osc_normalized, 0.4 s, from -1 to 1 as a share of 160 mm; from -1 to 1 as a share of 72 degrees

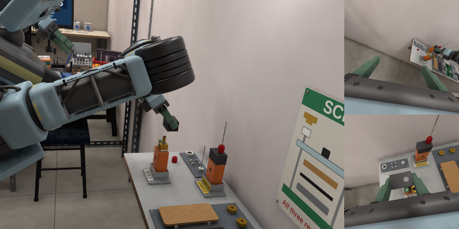R 566 -94 183, 61 -15 -78, -24 -97 0, 51. L 374 357 316, 66 -38 -65, -18 -92 35, 110. Base. Camera 37 -884 552, 52 78 -34, 85 -52 12

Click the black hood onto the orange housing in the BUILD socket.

[-0.006, -0.045, 0.005, 0.000, 0.000, 0.000, 0.25, 0.000, 0.000, 0.000, 0.000, 0.000, 0.000, -1.00, 0.000, 0.000, 0.000]
